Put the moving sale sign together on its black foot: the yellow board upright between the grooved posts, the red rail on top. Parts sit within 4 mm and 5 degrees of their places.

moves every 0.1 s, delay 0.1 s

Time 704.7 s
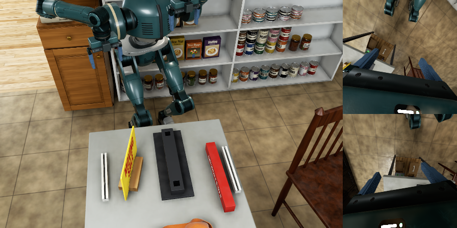C546 R431708523500600501589500545110e369663564 L513686562501600500590499545110e563645616

hold
R500498500 L500498500
R500492500e500492500 L500492500e500492500
R500483500e500483500 L500484500e500483500
R500477500e500477500 L500477500e500478500
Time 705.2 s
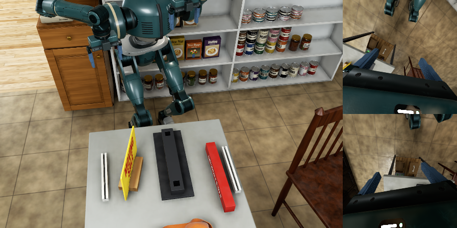C546 R431704523500600501590500545110e369659564 L513682562501600500590499545110e563641616

R500473500e501476501 L500473500e499477500
R500474500e501477501 L500474500e499478500
R500479500e500479500 L500478500e500479500
R500481500e500480500 L500480500e500479500
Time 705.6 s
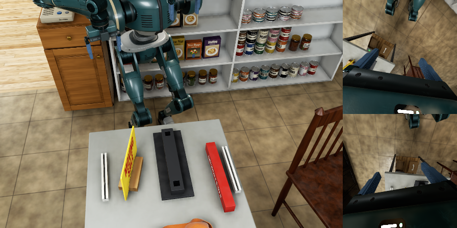C546 R431694523500600500590500545110e370650564 L513671562501600500590499544110e562632616

R500480500e500480500 L500480500e500479500
R500480500e500480500 L500480500e500479500
R500482500e499480500 L500482500e501480500
R500488500e498484499 L500488500e502482500
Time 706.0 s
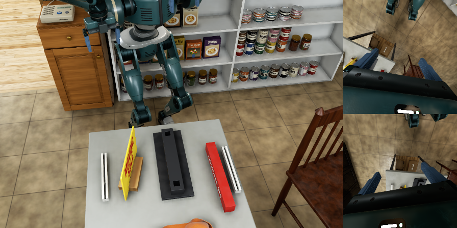C546 R431685523500600501590500545110e369641564 L513663562501600500590499544110e562623616

hold
hold
hold
hold
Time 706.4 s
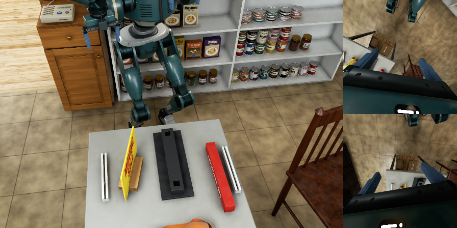C546 R431684523500600501590500545110e369639564 L513662562501600500589499545110e563621616

hold
B501500499
B508499495
B519497489
B531495482
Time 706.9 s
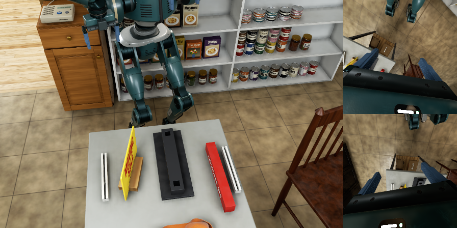C546 R431684522500600500590500544110e369639562 L513662560501600500590499544110e564621611

B541494475
B550492470
B557491465
B563490462
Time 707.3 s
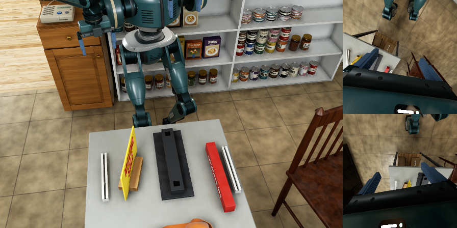C546 R427684507500600500593500537110e369639551 L512662539501600500593499537110e567621584

B565489461
B565489461
B563489461
B560490463
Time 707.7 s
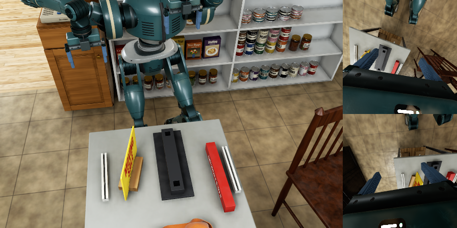C546 R420684485500600501597500525110e367639536 L508662507501600500597499525110e568621545

B554491467
B545493473
B535494479
B525496485
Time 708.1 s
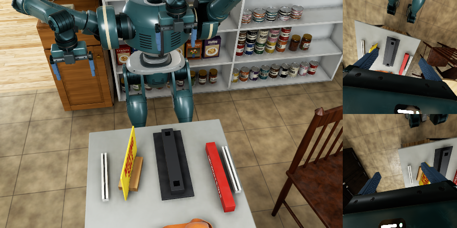C546 R412684469500600501599500516110e365639526 L502662482501600500599499516110e565621518

B514498491
hold
hold
hold
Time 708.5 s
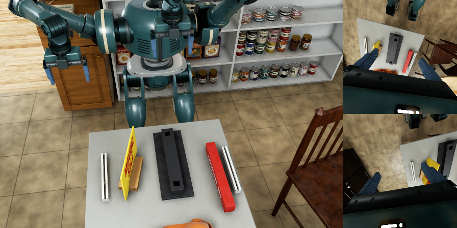C546 R410684466500600501599500514110e364639524 L500662476501600500599499514110e564621513

hold
hold
hold
hold
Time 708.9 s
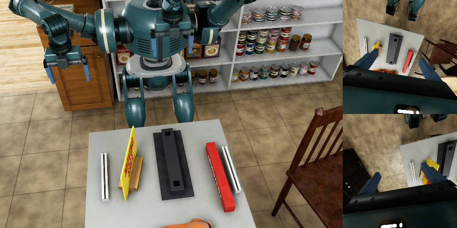C546 R410684466500600501599500514110e364639524 L500662477501600500599499514110e565621513

R503497497500502496460 L506505497499494501460
R507495493501506490460 L513511493497487502460
R510496493502510483460 L518516489495478504460
R510498494502512478460 L520520486492471505460e524501514
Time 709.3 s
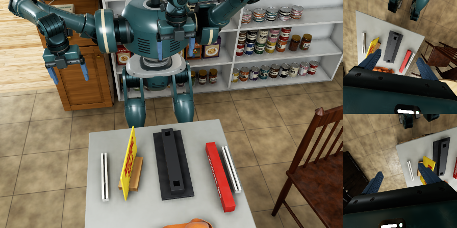C546 R413683464514599502599486506087e363641524 L505666474498600495595503532088e570622515

R509499494503514475465 L523525484491467507460e527502518
R510500493505515474500 L527529481490465509460e529505518
R511500491506515474500 L531533477489465510462e529508517
R511501491507514474500 L532535475488466511500e527510515
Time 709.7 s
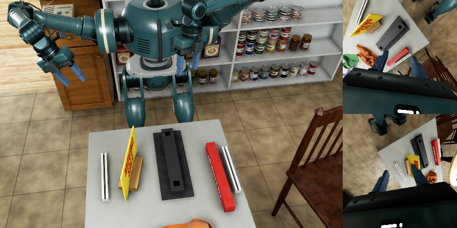C546 R417683461549587501586451483052e357654525 L516678466492597478566522572052e582624522

R511502491508514474500 L532537473488467512500e525511513
R511502490509514474500 L533538472488468513500e526517507
R511503488510514474500 L533540471489468515500e527525501
R511505487512513474500 L531540471489469516500e528534496
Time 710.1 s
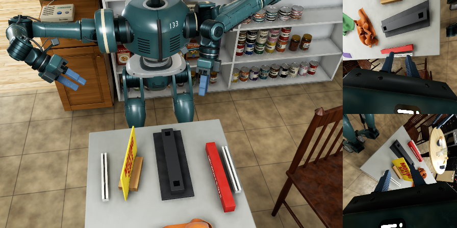C546 R422684457579562498556428459052e353670525 L530695455489590457520544587032e593631525

R511506486513513474500 L529538472490470516500e528542493
R510507485514514474500 L527536473491471517500e526546492
R510510484516514475500 L525535474491472517500e519539493
R510514483518513475500 L523533475492473517500
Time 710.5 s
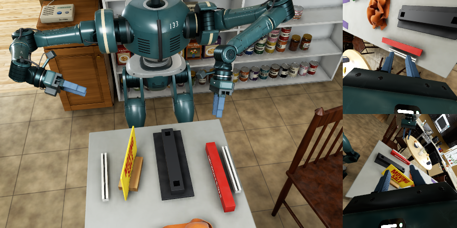C546 R427687450595530490516426435052e352683527 L541710443489580441471555579032e603649522

R510517481520514476500 L521532476493473518500
R510521479522515477500e502516499 L519532476494473518500
R510527476524516479500e503523499 L517532478495472519500
R510533475525516481500e505530498 L516532479495471520500
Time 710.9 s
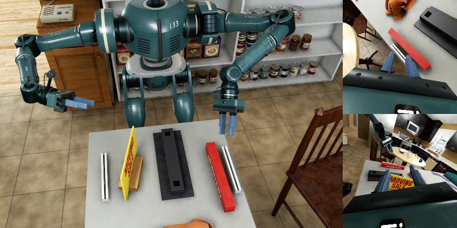C546 R431696442596503473478452415052e353691527 L549724433495572431430546554032e606661518

R510539475527518485500 L515532481496470522500
R510543475528519489500 L513532483497469523500
R508545476527520494500 L510531487498469523500
R506545478525520498500 L507529490499470521500e493525487
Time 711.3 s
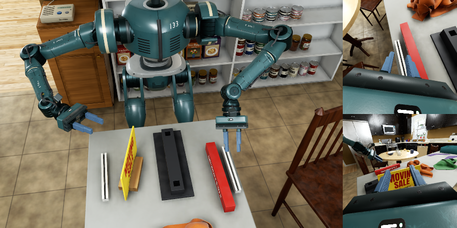C546 R436714431586503448449494414052e355700526 L555738426503569428403519514032e605674514

R503541482522520502500 L505526494500475517500e493518488
R502535486517518504500 L503521497501482512500
R500526490512515504500 L501513499501490507500
R499518494509511504500
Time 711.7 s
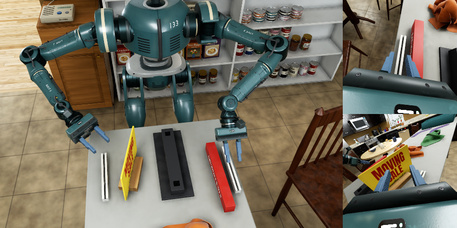C546 R438729425569522431428512431052e356698521 L556747424510571430401500486032e602681510

R499516496507510504500 L500500501
R499516495507510504500
R498520494508514506500
R497524493510519509500
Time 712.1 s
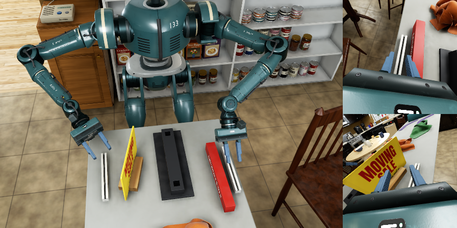C546 R437736423555534423417513446052e356693515 L556747424510571430401500486032e602681510

R497526495510522510500
R496524497508522511500
R495518498505520510500
R496512498503516508500
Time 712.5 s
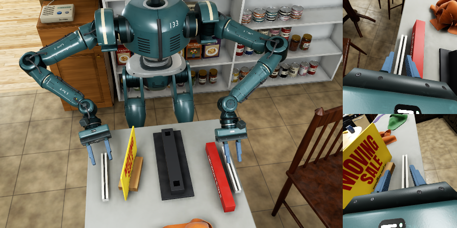C546 R436746421523549416403504475052e362699507 L556747424510571430401500486032e602681510

R497506499502509505500
hold
hold
hold
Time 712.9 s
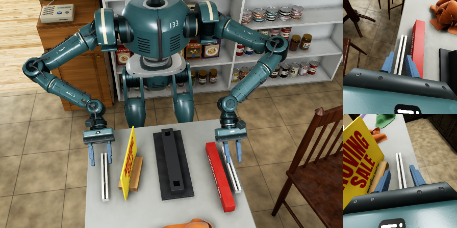C546 R435747421514551415401499483052e364701504 L556747424510571430401500486032e602681510

R501509501
R501517501
R501522501
R501523501
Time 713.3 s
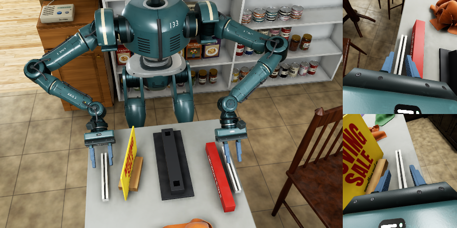C546 R435753421515551415402499483052e365703504 L556747424510571430401500486032e602681510

R501521501
R500518500
R500511500
hold
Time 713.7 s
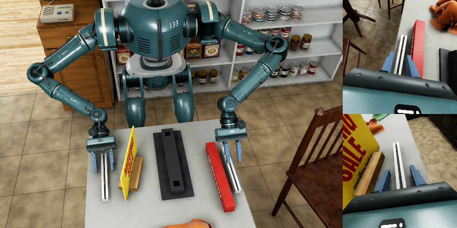C546 R436760421515551415402500483052e366707504 L556747424510571430401500486032e602681510

hold
R499500500
R499500500500500500460
R500500500500500500460
R500500500500500500460
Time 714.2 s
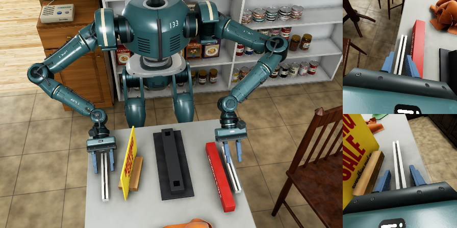C546 R436760422515551415402500483042e366707504 L556747424510571430401500486032e602681510

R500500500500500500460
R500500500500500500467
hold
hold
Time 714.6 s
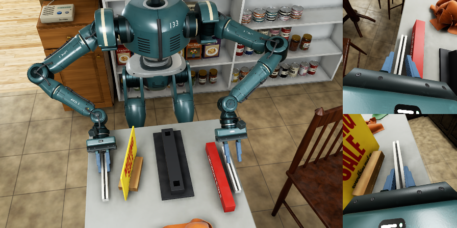C546 R436760422515551415402500483021e366707504 L556747424510571430401500486032e602681510

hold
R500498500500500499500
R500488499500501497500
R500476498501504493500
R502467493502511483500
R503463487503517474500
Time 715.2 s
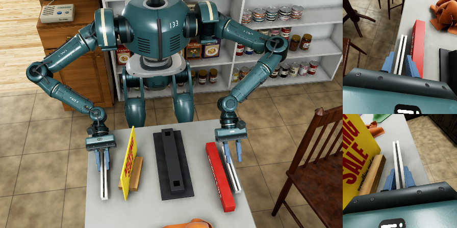C546 R436754421515550415401508487022e365704504 L556747424510571430401500486032e602681510

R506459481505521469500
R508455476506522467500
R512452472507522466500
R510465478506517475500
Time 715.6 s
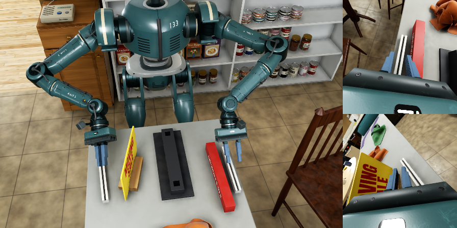C546 R439736412512551415416551519002e370705497 L556747424510571430401500486032e602681510

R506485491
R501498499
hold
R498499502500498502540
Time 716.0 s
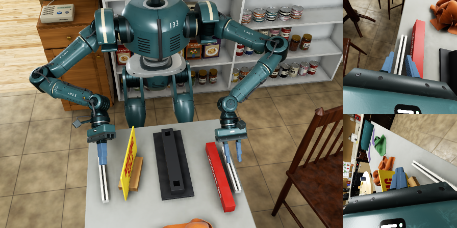C546 R441729408510553416428562531000e372705495 L556747424510571430401500486032e602681510

R495495506499495506540
R491499512496490514540
R487514518494483523540
R486530521494478529536
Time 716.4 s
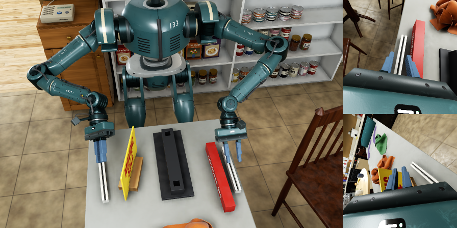C546 R438729411512552415417552520021e367701500 L556747424510571430401500486032e602681510

R488537520493476532500
R493537516494477530500
R498532510496481525500
R500523504497487517500
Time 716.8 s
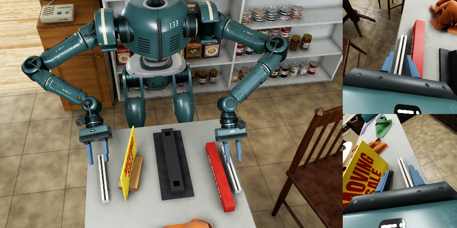C546 R434744419519550416402511485052e362700506 L556747424510571430401500486032e602681510

R500511501498494508500
hold
hold
R501508500
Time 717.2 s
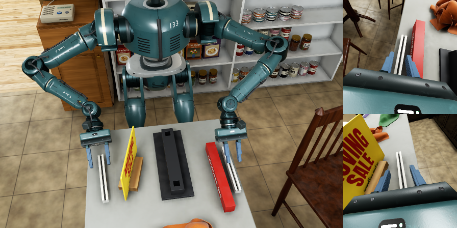C546 R434748420520550416403499476052e362700506 L556747424510571430401500486032e602681510

R501516500501500500500
R500521500
R500521500
R500520500
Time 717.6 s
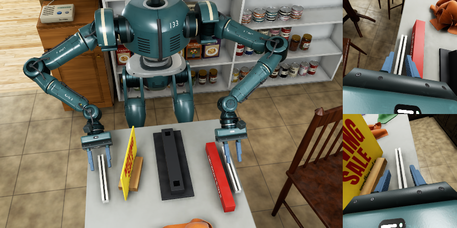C546 R434755420520551416403499476052e364704506 L556747424510571430401500486032e602681510

R500516500
R500510500
hold
hold
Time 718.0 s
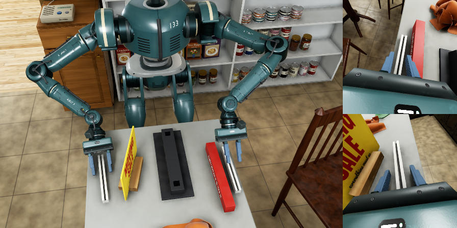C546 R434761420520551416403499476052e365706506 L556747424510571430401500486032e602681510

hold
R500500500500500500460
R500500500500500500460
R500500500500500500460
R500500500500500500462
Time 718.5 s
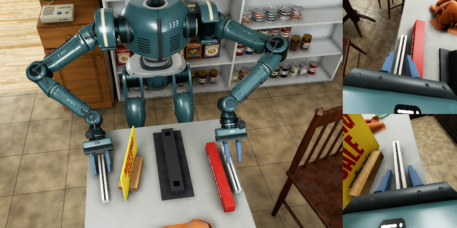C546 R434761420520551416403499476034e365706506 L556747424510571430401500486032e602681510

hold
hold
hold
hold
R500493499500501498500
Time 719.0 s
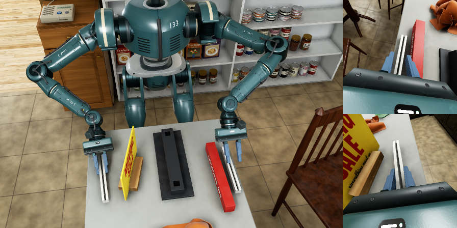C546 R434761420520551416403499476021e365706506 L556747424510571430401500486032e602681510

R500481499500503495500
R502469496500506487500
R505461492501511475500
R509455488503515466500
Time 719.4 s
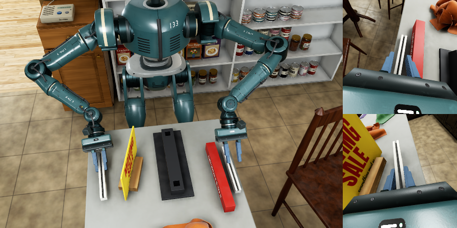C546 R435751419521549415402513483021e363703507 L556747424510571430401500486032e602681510

R513448485504516462500
R517444482506516461500
R521443481509516462500
R526446481511517464500
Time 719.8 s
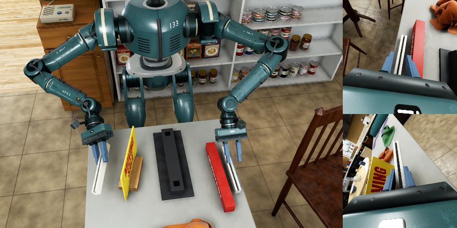C546 R441729412526543414424564509021e366703501 L556747424510571430401500486032e602681510

R531449481513518465500e529503463
R536454483515518466500
R540461485517519467500
R543470488519521469500
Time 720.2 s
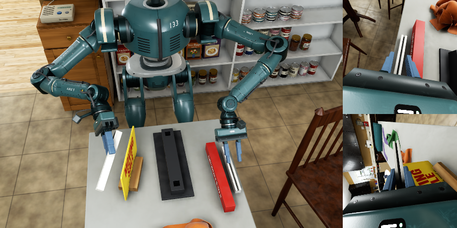C546 R455708404526549417471586541021e382705485 L556747424510571430401500486032e602680510

R546478490519522471500
R547488493519523472500
R547496496520525474500
R546504499520527476500
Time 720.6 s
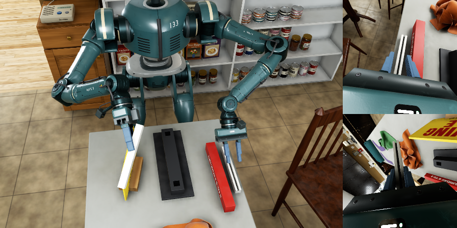C546 R475700400522562425524571566021e409704471 L556747424510571430401500486032e602680510

R545510502519528478500
R542517504518529479500
R538521505517531479500
R533524505516533480500
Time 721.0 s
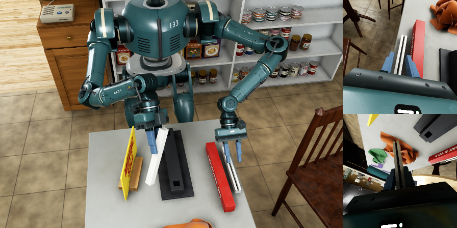C546 R493705402514577437570537561021e434704469 L556747424510571430401500486032e602680510

R527526506514533482500
R519524505511530484500
R511521504509525487500
R506514502506517492500
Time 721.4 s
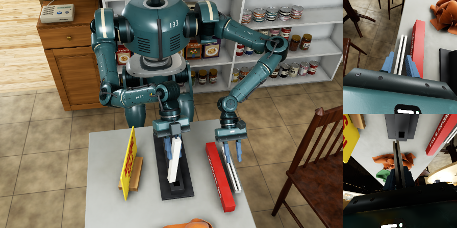C546 R503716404508585448596507525021e447706472 L556747424510571430401500486032e602680510

R503506501502508497500
R500501500500502499500
hold
hold
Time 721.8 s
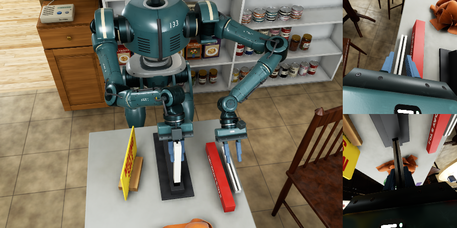C546 R504719405506587450599501514021e449707472 L556747424510571430401500486032e602680510

hold
R501502499 L498508500
R500506499 L497515500500501501500
R500511499 L497520500
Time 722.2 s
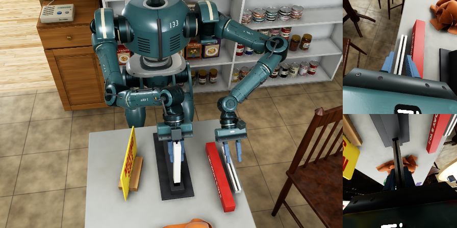C546 R504719404506586450599501515021e449707472 L556749424510571430401500486032e602682509

R500513500 L498520500499501501500
R500514500 L498519500
R500514500 L500516500
R500515500 L500510500
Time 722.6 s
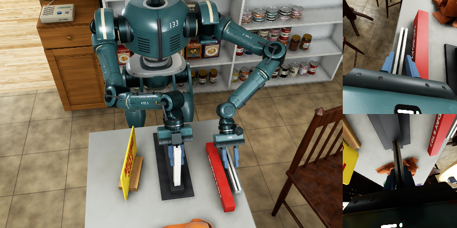C546 R504725404506586450599501515021e448710474 L555757424508571430401499487032e601687509

R500516500
R500513500
R500510500
R500505500
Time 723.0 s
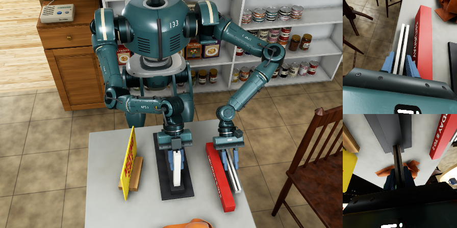C546 R504731404506586450599501515021e447713475 L555759424508571430401499488032e601688509

hold
R500502500
hold
R500502500501500500515 L500500500500500500468
hold
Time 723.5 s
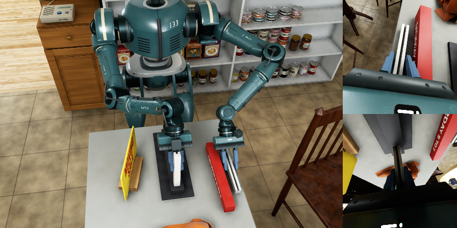C546 R504731404506586450599501515023e447713475 L555759424508571430401499488027e601688509

hold
hold
R500497501
R499487507
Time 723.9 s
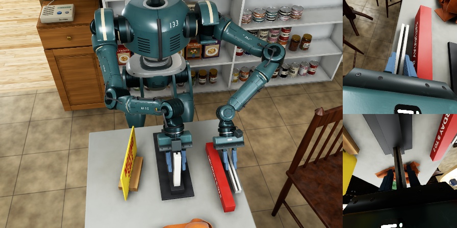C546 R504732404506587451599501515036e447713475 L555759424508571430401499488021e601688509

R498477513499499501500 L500498500
R497472515494493503500e489498496 L500486501e502490501
R495474514490486507500 L501472502501501500500e505483504
R491480510485480512500 L502465507504504502500e511475511
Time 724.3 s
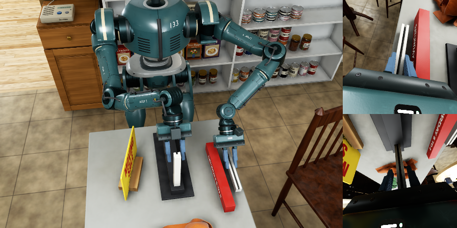C546 R503721410508583444597508525036e443713474 L555753424507571430401499488021e602684510

R489486506482477516500 L502464512507507504500
R485489504482475519500 L499469514510511505500
R482490504482475521500 L496473515513515506500
R478493504483476524500 L492475517515516506500
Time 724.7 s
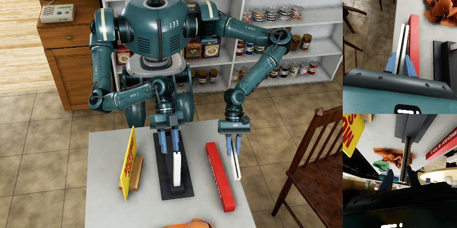C546 R497715412511568427576541550036e428714473 L555739430492580441400493503021e607673517

R475495503485477527500 L488474519516517505500
R472496502488477529500 L480473523519517503500
R471498502490478531500 L472471527522518501500
R470499502494478533500 L462472530525516498500
